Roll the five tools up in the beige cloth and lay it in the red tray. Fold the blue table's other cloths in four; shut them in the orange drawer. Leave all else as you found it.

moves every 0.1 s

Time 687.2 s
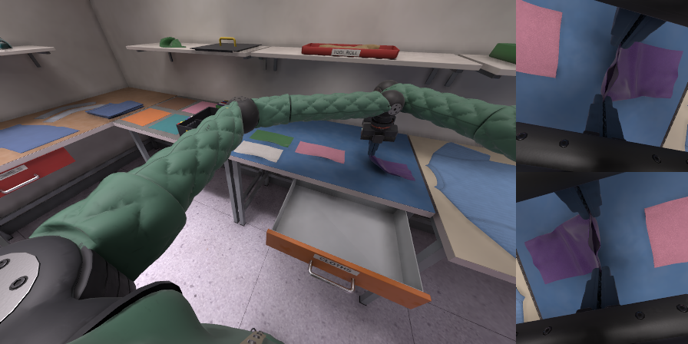C541 R632605421504598478410513542002e647543307 L622605402518598506590486458002e485554385

R505466483 L505467482502500500500e513485496
R503465482501500501500 L502465483502500501500e511482496
R498464482502499502500 L499465482502500503500e512480495
R496466482502500503500 L496465482502500504500
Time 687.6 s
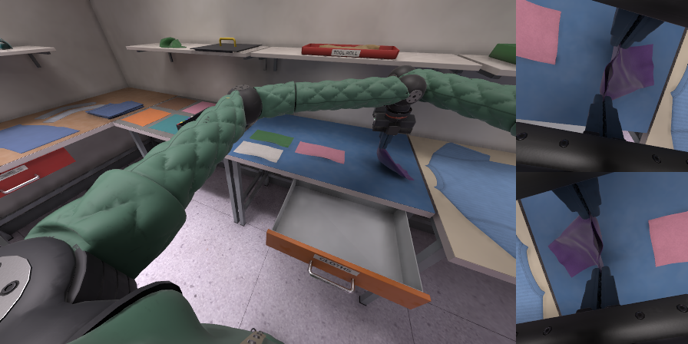C541 R633591414503598481410511542002e654536299 L623591395516598509590489458002e488545384

R495465483502500504500 L495465483502500503500
R494464483501500504500 L494465483501500503500
R494466482501500504500e505492493 L494466482501500504500
R493467482501500504500e505491491 L494466482502500504500
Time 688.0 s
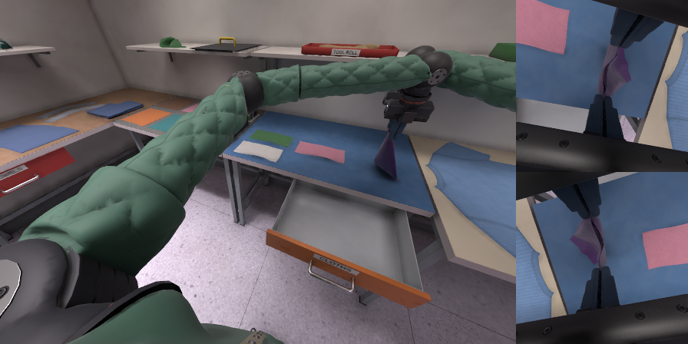C541 R631577407498599483409505542002e659531292 L621577388511599512591494458002e489536383

R492469481502500504500e506493491 L492469481502500504500
R488474479501500503500 L488474479501500503500
R483482477 L483482477
R478489475500500501500 L478489476500500501500e489497503
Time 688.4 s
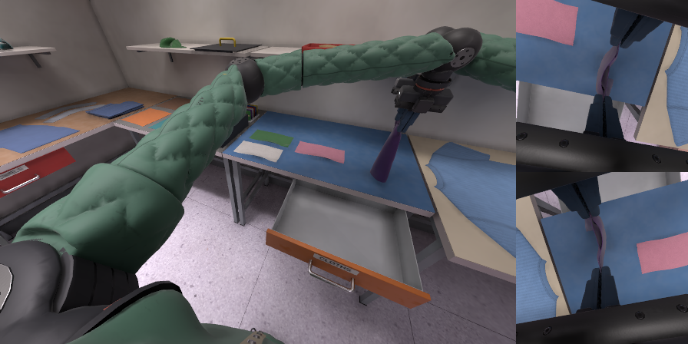C541 R627567399494599486409501542002e664528285 L617566379507599514591499458002e488529383

R475494474 L475494474e487499504
R475496473 L475496473e487500504
R476498475 L477498475
R479498478 L479498478
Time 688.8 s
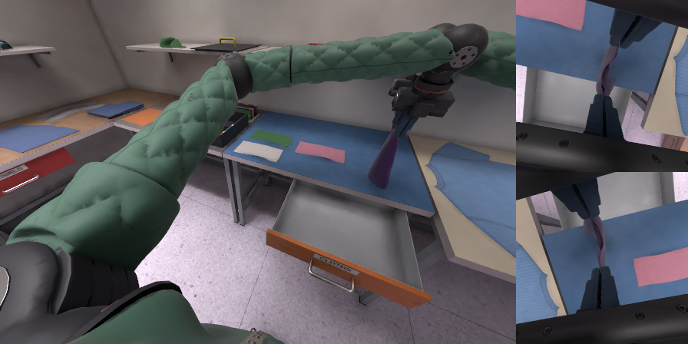C541 R617565388494599486409500542002e668527279 L607565369507599514591500458002e481526384

R484498485e501502499 L484498484
R490499490 L489499489
R495498495 L494499495500500500500
hold
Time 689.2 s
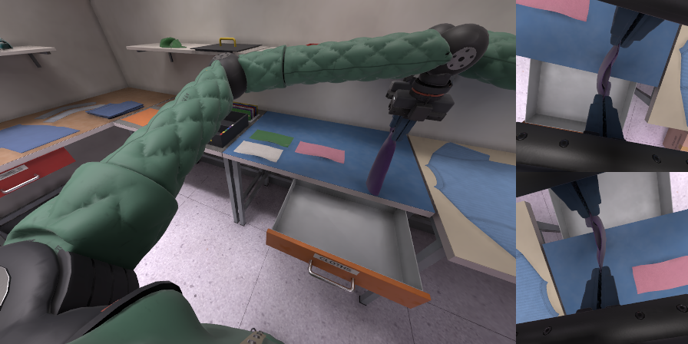C541 R613565383494599486409500542002e669527277 L603565364507599514591500458002e478527385

hold
hold
hold
hold
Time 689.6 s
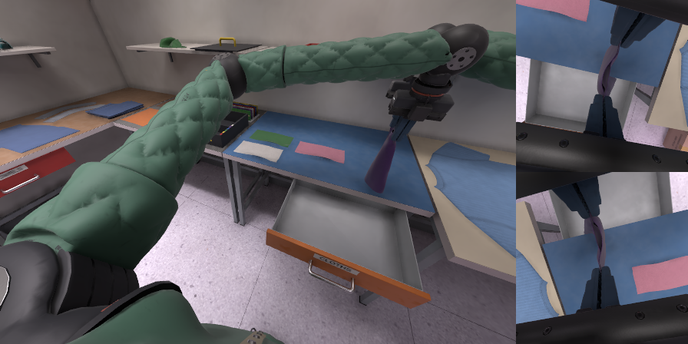C541 R613565383493599486409500542002e669527277 L603565364507599514591500458002e477527385

hold
L499498499
hold
hold
